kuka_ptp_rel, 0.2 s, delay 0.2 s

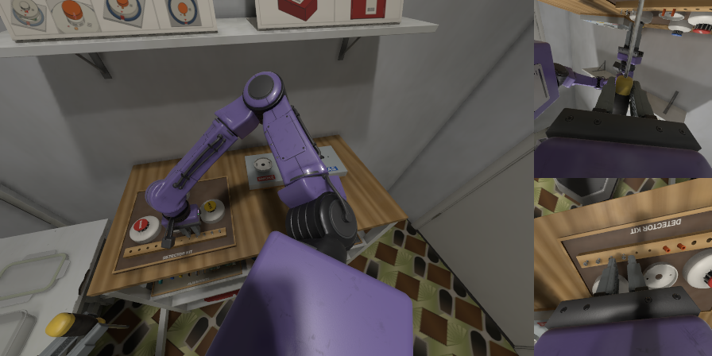R joints 123 42 42 120 -60 -69 132, 425 -181 78, 0 -1 -100, 76 65 -1, 20. L joints 79 73 76 122 14 -47 -103, 397 82 193, 0 -100 -6, 100 1 0, 29. Torso joints 804. Base. Head -62 49. Camera 87 -68 647, 30 -58 -75, -89 -46 0

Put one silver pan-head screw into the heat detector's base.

R: PTP_REL {A1 -0.09, A2 -0.10, A3 0.04, A4 -0.18, A5 0.07, A6 0.04, A7 -0.11}
L: PTP_REL {A1 0.01, A2 -0.08, A3 0.00, A4 -0.03, A5 -0.02, A6 0.06, A7 0.02}
L: GRIP(0.0)
